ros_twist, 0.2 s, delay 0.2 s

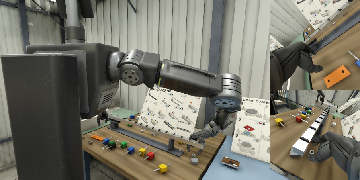R 321 -438 27, -37 16 -92, 40 92 0, 21, tips 12 16 104, 13 63 105, 5 36 62, -8 33 55, -18 33 50. L 397 101 82, 0 0 -100, -95 31 0, 28, tips 13 -12 105, 12 -67 106, 6 -37 62, -8 -34 56, -18 -33 50. Base. Camera -438 -373 454, 94 29 -17, 30 -96 -1

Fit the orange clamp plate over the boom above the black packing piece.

right_twist: {linear: {x: 0.000, y: 0.000, z: 0.000}, angular: {x: 0.00, y: 0.00, z: 0.00}}
right_gripper: {position: 0.021}
right_thumb: {thumb_x: 0.000, thumb_y: 0.000, thumb_z: 0.000}
right_index: {index_x: 0.000, index_y: 0.000, index_z: 0.000}
right_middle: {middle_x: 0.000, middle_y: 0.000, middle_z: 0.000}
right_ring: {ring_x: 0.000, ring_y: 0.000, ring_z: 0.000}
right_little: {little_x: 0.000, little_y: 0.000, little_z: 0.000}
left_twist: {linear: {x: -0.049, y: 0.011, z: -0.085}, angular: {x: -0.01, y: 0.03, z: 0.06}}
left_gripper: {position: 0.031}
left_thumb: {thumb_x: 0.000, thumb_y: 0.000, thumb_z: 0.000}
left_index: {index_x: 0.000, index_y: 0.000, index_z: 0.000}
left_middle: {middle_x: 0.000, middle_y: 0.000, middle_z: 0.000}
left_ring: {ring_x: 0.000, ring_y: 0.000, ring_z: 0.000}
left_little: {little_x: 0.000, little_y: 0.000, little_z: 0.000}
cmd_vel: {linear: {x: 0.000, y: 0.000}, angular: {z: 0.00}}
